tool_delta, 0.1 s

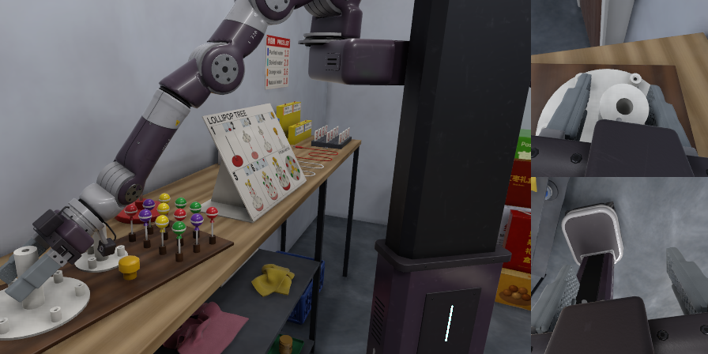R 502 78 1236, 0 100 0, 98 0 22, 94. L -386 339 542, -59 55 -58, -70 0 71, 58. Base. Camera 401, 1 28 96, 100 -3 0

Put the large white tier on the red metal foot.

R500500500 L501500500500500500460 B500500500
